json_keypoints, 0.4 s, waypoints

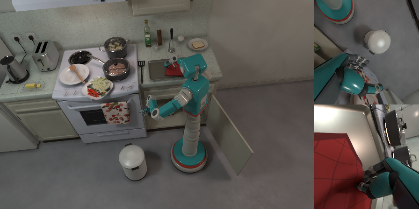R 470 -224 928, 19 -15 -97, 70 71 3, 2, tips 6 16 81, 14 27 81, 2 29 83, -8 29 81, -17 30 72. L 346 269 849, 42 84 -34, 23 27 93, 44, tips 10 -4 82, 14 -58 82, 3 -58 83, -8 -58 80, -18 -60 72. Camera -499 966 2346, 42 -45 -79, -77 -64 -5
{"right": {"points": [447.7, -206.0, 1044.2, 462.8, -231.6, 927.5, 478.1, -215.9, 928.1], "thumb": [6.5, 16.2, 81.3], "index": [13.9, 27.5, 80.8], "middle": [2.2, 28.7, 82.7], "ring": [-8.4, 29.1, 80.9], "little": [-17.4, 30.1, 72.4]}, "left": {"points": [295.2, 168.4, 890.7, 353.1, 277.7, 879.3, 338.2, 260.6, 819.4], "thumb": [9.8, -3.8, 82.2], "index": [14.1, -57.5, 82.4], "middle": [2.6, -58.0, 82.7], "ring": [-8.4, -58.4, 80.2], "little": [-18.1, -59.5, 71.9]}}

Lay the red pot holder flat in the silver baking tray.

{"right": {"points": [456.6, -198.6, 1042.5, 472.5, -223.3, 925.8, 486.5, -209.1, 926.4], "thumb": [11.5, 38.5, 73.2], "index": [11.3, 17.5, 74.8], "middle": [3.9, 22.2, 79.0], "ring": [-8.2, 28.4, 80.6], "little": [-17.1, 29.9, 72.3]}, "left": {"points": [295.0, 168.8, 890.7, 352.9, 278.1, 879.1, 338.0, 260.9, 819.3], "thumb": [9.9, -3.5, 82.1], "middle": [2.6, -57.7, 82.7], "ring": [-8.4, -59.1, 80.2], "little": [-18.1, -59.1, 72.4]}}
